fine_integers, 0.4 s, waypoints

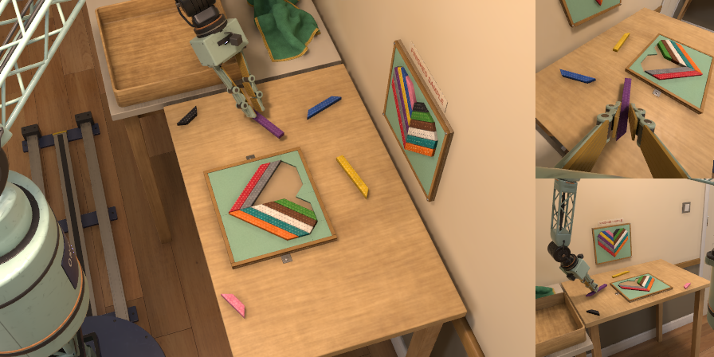R 664 407 859, 26 -51 -82, -89 -46 0, 19. Camera 363 -850 2343, 15 56 -82, 95 -30 -3
66416,40655,85859,23305,-14207,7376,1944

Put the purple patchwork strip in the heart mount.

65729,35691,88550,26097,-10142,8199,0
